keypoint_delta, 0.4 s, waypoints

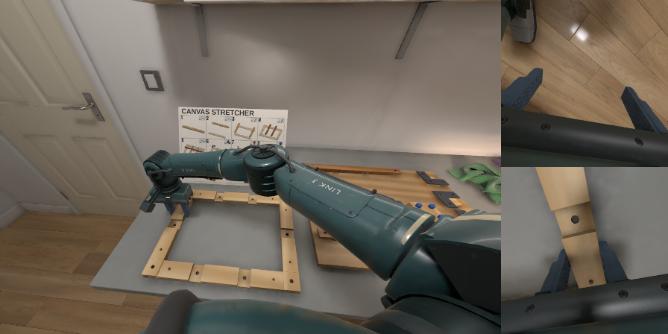R -241 497 363, 0 100 -1, -100 0 9, 39. L -344 940 -220, 0 100 1, -94 1 -35, 110. Base. Head -20 39. Camera 1342, 0 63 77, 100 0 0

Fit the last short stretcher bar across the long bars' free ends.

R500501499511499500490499502 B500500500 E501500
